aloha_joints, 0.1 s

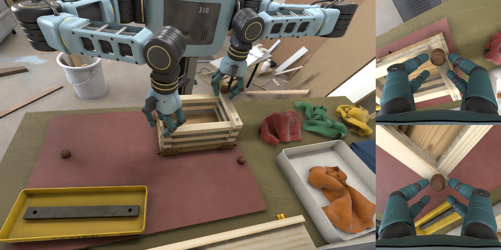R joints 93 38 -85 102 -86 96 -158, 464 -127 162, 0 0 -100, 75 66 0, 33, tips 18 -24 131, 19 25 131, -19 24 131, -19 -24 131. L joints 109 44 -97 132 -76 86 156, 324 104 162, 0 0 -100, 35 94 0, 33, tips 19 25 131, 19 -25 131, -19 -25 131, -19 24 131. Torso joints 663. Base. Camera 790 -162 551, -62 20 -76, 17 98 12
[1.894, 0.766, -1.689, 2.306, -1.330, 1.496, 2.731, 0.30, 0.019, 0.025, 0.131, 0.019, -0.025, 0.131, -0.019, -0.025, 0.131, -0.019, 0.024, 0.131, 1.630, 0.671, -1.489, 1.775, -1.503, 1.681, -2.749, 0.30, 0.018, -0.024, 0.131, 0.019, 0.025, 0.131, -0.019, 0.024, 0.131, -0.019, -0.024, 0.131, 0.663, 0.000, 0.000, 0.000]

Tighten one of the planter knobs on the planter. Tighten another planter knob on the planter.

[1.915, 0.781, -1.709, 2.314, -1.328, 1.483, 2.898, 0.30, 0.019, 0.025, 0.131, 0.019, -0.025, 0.132, -0.019, -0.025, 0.131, -0.019, 0.025, 0.131, 1.641, 0.661, -1.501, 1.760, -1.494, 1.674, -2.935, 0.29, 0.018, -0.024, 0.131, 0.019, 0.024, 0.131, -0.019, 0.024, 0.131, -0.019, -0.024, 0.131, 0.663, 0.000, 0.000, 0.000]
